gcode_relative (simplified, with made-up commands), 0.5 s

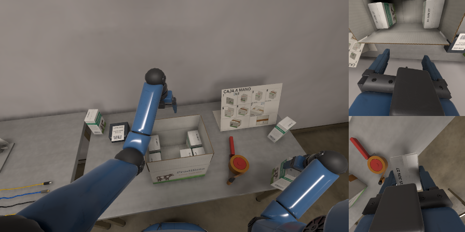R 373 -541 252, 24 -13 -96, -48 -88 0, 63. L 635 44 359, 14 -12 -98, 9 99 -11, 90. Base. Head 0 52. Camera 107 -1 975, 62 0 -78, 0 -100 0

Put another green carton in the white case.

T1 G91 G1 X0.0 Y0.0 Z0.0 A0.0 B0.0 C0.0 S52.9
T2 G91 G1 X-0.2 Y0.2 Z0.4
M100 (base) 65.1 76.9 -8.6
